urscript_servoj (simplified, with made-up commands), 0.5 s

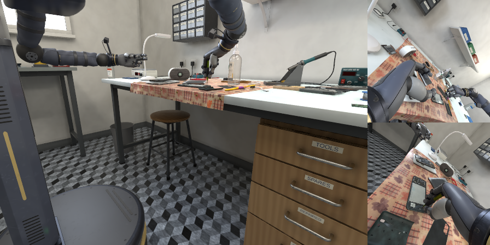R joints 58 33 -69 61 111 -59 -73, 600 -138 817, 1 17 -99, 15 97 17, 3, tips 14 37 124, 24 57 125, 5 54 125, -10 43 56, -22 42 51. L joints -17 27 6 103 121 -36 -4, 470 230 905, 29 -96 0, -96 -29 0, 35, tips 15 -22 124, 24 -72 125, 6 -72 125, -10 -40 66, -22 -39 59. Torso joints 703. Base. Camera -69 -724 856, 63 72 -29, 75 -66 0
right: servoj([1.0050, 0.5729, -1.1962, 1.0607, 1.9360, -1.0270, -1.2777])
right: rq_move(247)
right: set_thumb([0.014, 0.037, 0.124])
right: set_index([0.024, 0.057, 0.125])
right: set_middle([0.005, 0.054, 0.125])
right: set_ring([-0.010, 0.043, 0.056])
right: set_little([-0.022, 0.042, 0.051])
left: servoj([-0.2896, 0.4775, 0.1134, 1.7992, 2.1112, -0.6264, -0.0633])
left: rq_move(162)
left: set_thumb([0.015, -0.022, 0.124])
left: set_index([0.024, -0.072, 0.125])
left: set_middle([0.006, -0.072, 0.125])
left: set_ring([-0.010, -0.040, 0.066])
left: set_little([-0.022, -0.039, 0.059])
set_torso([0.703])
set_base([0.000, 0.000, 0.0000])

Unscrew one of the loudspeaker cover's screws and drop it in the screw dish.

right: servoj([0.9982, 0.5618, -1.2002, 1.0370, 1.9349, -1.0304, -1.2913])
right: rq_move(195)
right: set_thumb([0.014, 0.029, 0.124])
right: set_index([0.024, 0.067, 0.125])
right: set_middle([0.006, 0.067, 0.124])
right: set_ring([-0.010, 0.041, 0.060])
right: set_little([-0.021, 0.040, 0.054])
left: servoj([-0.2853, 0.4791, 0.1097, 1.7966, 2.1090, -0.6240, -0.0601])
left: rq_move(163)
left: set_thumb([0.016, -0.022, 0.124])
left: set_index([0.024, -0.071, 0.125])
left: set_little([-0.021, -0.039, 0.059])
set_base([0.000, 0.000, 0.0002])
